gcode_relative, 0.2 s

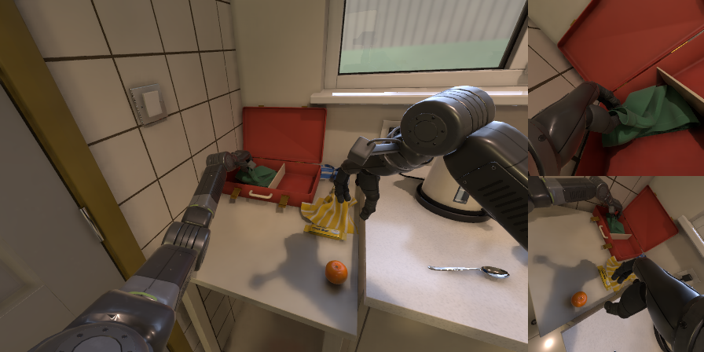R 489 181 1053, -1 0 -100, 49 87 0, 46, tips 15 17 124, 24 77 125, 6 78 125, -10 40 66, -21 39 60. L 656 684 905, 43 19 -88, -80 -37 -47, 1, tips 16 -41 123, 23 -58 125, 6 -57 124, -10 -43 56, -22 -42 51. Base. Head 42 25. Camera 117 66 1337, 62 61 -50, 67 -74 -7

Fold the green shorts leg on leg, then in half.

T1 G91 G1 X0.0 Y0.0 Z0.0 A0.0 B0.0 C0.0 S45.7
T2 G91 G1 X-0.3 Y0.7 Z-7.7 A-0.1 B0.4 C0.2 S0.0
